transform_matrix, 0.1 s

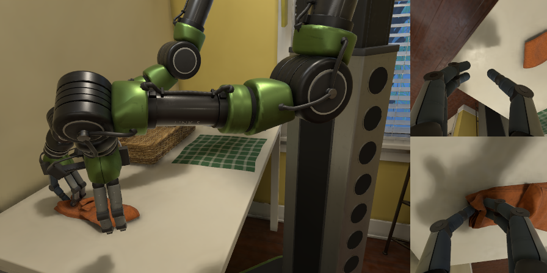R 610 -235 798, -7 6 -100, -74 66 9, 15, tips 0 -15 145, 12 17 146, -12 16 147. L 506 93 913, 1 0 -100, -14 -99 0, 30, tips 0 24 145, 12 -23 147, -12 -23 147. Base. Camera 512 564 1220, -36 -87 -35, -91 41 -7
right matrix: -0.664 -0.744 -0.070 0.610 -0.748 0.661 0.060 -0.235 0.001 0.093 -0.996 0.798; gripper: 0.015; thumb: 0.000 -0.015 0.145; index: 0.012 0.017 0.146; middle: -0.012 0.016 0.147
left matrix: 0.989 -0.145 0.005 0.506 -0.145 -0.989 -0.004 0.093 0.006 0.003 -1.000 0.913; gripper: 0.030; thumb: 0.000 0.024 0.145; index: 0.012 -0.023 0.147; middle: -0.012 -0.023 0.147
base: 0.000 0.000 0.000

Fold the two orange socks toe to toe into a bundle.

right matrix: -0.664 -0.743 -0.080 0.609 -0.748 0.660 0.073 -0.235 -0.001 0.108 -0.994 0.796; gripper: 0.006; thumb: 0.000 -0.010 0.145; index: 0.012 0.013 0.146; middle: -0.012 0.011 0.147
left matrix: 0.989 -0.145 0.005 0.507 -0.145 -0.989 -0.004 0.093 0.005 0.003 -1.000 0.912; middle: -0.012 -0.024 0.147
